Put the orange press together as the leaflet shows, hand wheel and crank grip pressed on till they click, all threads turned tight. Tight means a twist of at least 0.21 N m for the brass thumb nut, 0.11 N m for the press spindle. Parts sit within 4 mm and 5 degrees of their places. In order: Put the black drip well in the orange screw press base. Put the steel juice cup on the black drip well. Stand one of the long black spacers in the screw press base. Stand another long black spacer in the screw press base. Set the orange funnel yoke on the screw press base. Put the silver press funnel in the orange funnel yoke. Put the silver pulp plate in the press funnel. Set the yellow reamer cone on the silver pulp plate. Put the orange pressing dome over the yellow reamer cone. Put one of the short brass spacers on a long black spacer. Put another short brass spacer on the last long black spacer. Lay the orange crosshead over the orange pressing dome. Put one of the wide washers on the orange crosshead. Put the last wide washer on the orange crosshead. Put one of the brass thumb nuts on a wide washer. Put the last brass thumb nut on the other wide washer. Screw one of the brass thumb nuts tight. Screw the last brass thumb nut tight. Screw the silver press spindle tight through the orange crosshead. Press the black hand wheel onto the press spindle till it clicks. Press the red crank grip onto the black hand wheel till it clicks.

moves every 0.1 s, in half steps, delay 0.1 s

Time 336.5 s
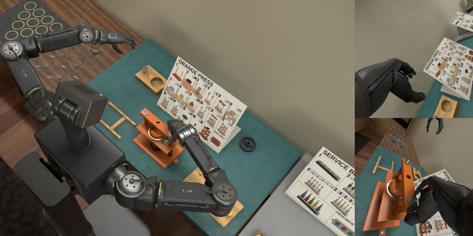C559 R511848442491599506471492595021t513516591i514562591m506536558r492535550l482534546e548794346 L459810527542590509412543481048t512491605i517430606m503430606r489430602l477428592e350780483

R496500496r500500503l500500501
R496486496l500500501
R496470496r500500502
R498454496
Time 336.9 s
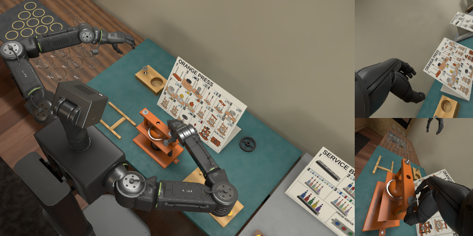C559 R511847442491599506471492595021t514516591i514563591m506536562r492534554l481534548e548793346 L459810527542590509412543481048t512491605i517430606m503430606r489430602l477428592e350780483

R502444498r500500501l501499501
R526444500
R548452502500502498500
R560478499498504496500
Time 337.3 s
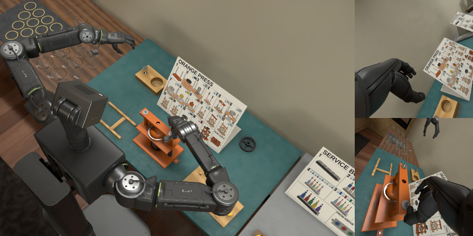C559 R511840442491599506471492595021t514516591i514563591m506536562r492534555l482533550e548790345 L459810527542590509412543481048t512491605i517430606m503430606r489430602l477428592e350780483

R560506493498506496500
R555522487498506496500
R547524484498506496500
R533516485
